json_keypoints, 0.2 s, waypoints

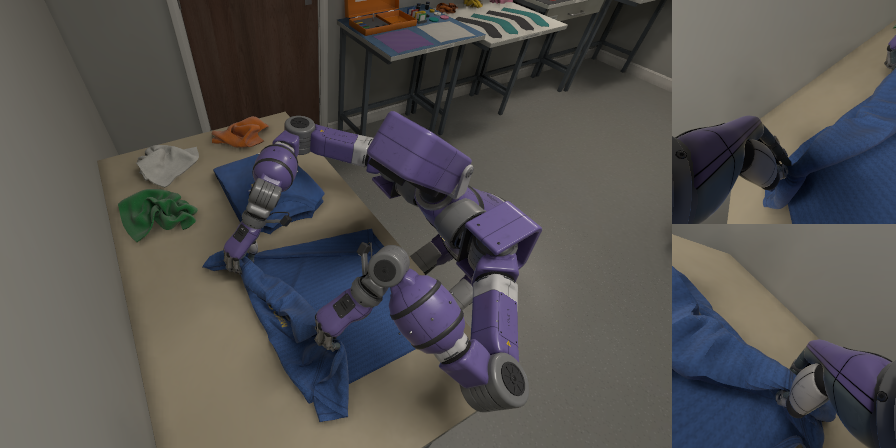R 610 -162 831, 2 1 -100, 95 31 2, 1, tips 16 43 121, 16 61 125, 4 59 124, -13 57 122. L 520 170 928, 3 0 -100, -100 0 -3, 0, tips 11 -49 120, 19 -58 125, 3 -57 126, -12 -51 122. Base. Camera 718 515 1697, -34 -59 -73, -88 48 2
{"right": {"points": [608.3, -163.1, 951.4, 600.2, -165.5, 831.2, 620.5, -159.0, 831.6], "thumb": [16.1, 43.3, 121.4], "index": [16.0, 60.5, 125.0], "middle": [4.0, 58.9, 124.1], "ring": [-12.9, 56.6, 122.2]}, "left": {"points": [516.2, 169.2, 1047.9, 509.7, 169.7, 927.6, 529.6, 169.6, 928.2], "thumb": [11.0, -48.7, 120.5], "index": [19.3, -57.7, 125.3], "middle": [2.8, -57.3, 125.9], "ring": [-12.4, -51.0, 122.0]}, "base": [0.0, 0.0, 0.000]}

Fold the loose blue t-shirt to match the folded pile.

{"right": {"points": [602.6, -165.1, 963.1, 595.1, -167.3, 843.0, 614.2, -161.2, 843.4], "thumb": [20.1, 70.8, 105.7], "index": [19.8, 37.5, 115.3], "middle": [4.6, 50.1, 120.2], "ring": [-12.5, 54.6, 121.5]}, "left": {"points": [516.0, 169.2, 1048.1, 509.5, 169.7, 927.8, 529.5, 169.6, 928.4], "thumb": [19.9, -74.4, 105.0], "index": [19.8, -35.7, 115.2], "middle": [4.6, -45.5, 120.0], "ring": [-12.4, -51.5, 122.0]}, "base": [-0.1, 0.0, 0.000]}
